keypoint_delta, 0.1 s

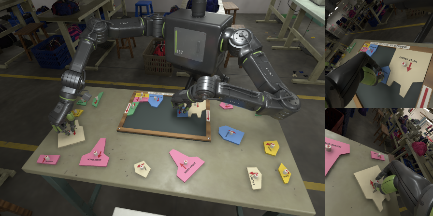R -414 583 487, -2 100 -2, -56 -3 -82, 2, tips 15 32 125, 16 55 126, 6 44 74, -10 40 66, -22 39 59. L 73 574 597, -1 100 5, 71 4 -70, 1, tips 15 -34 125, 16 -56 126, 7 -45 65, -10 -43 57, -22 -42 52. Base. Camera 608, -2 69 73, 100 3 0

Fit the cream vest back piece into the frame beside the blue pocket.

R500501500497500496502500503t501510497i501493497m500500497r500500497l501501498 L501503500496500503503500497t501492497i502509497m500500501r500500500l501500500 B500500500
